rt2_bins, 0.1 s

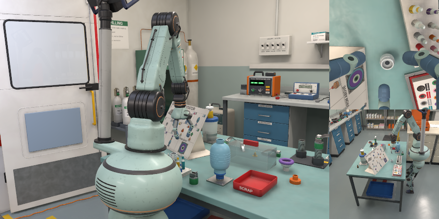R 344 138 940, 0 0 -100, -69 73 0, 57, tips 0 -37 146, 32 18 147, -31 18 146. Base. Camera -758 -821 1342, 71 69 -18, 69 -72 -3

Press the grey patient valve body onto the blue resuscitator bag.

0 130 139 117 127 129 142 152 128 128 128 128 128 128 128 128 128 128 128 128
